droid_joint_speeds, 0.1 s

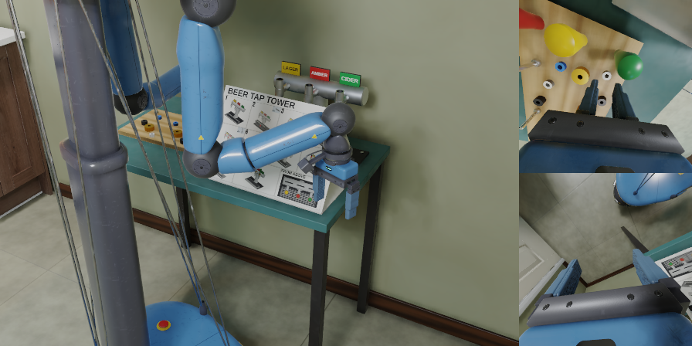R joints 41 -10 125 0 -113 -41, 290 -401 186, 1 -1 -100, 0 100 -1, 94. L joints 21 -2 96 0 -94 100, 402 337 75, 0 0 -100, -86 -51 0, 28. Torso joints 771. Base. Camera -616 -1202 969, 55 66 -50, 76 -64 -1

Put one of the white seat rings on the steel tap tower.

[0.00, 0.00, 0.01, 0.00, 0.00, 0.00, 0.00, 0.01, 0.00, -0.01, 0.00, 0.01, -0.01, 0.71, 0.000, 0.000, 0.000, 0.00]
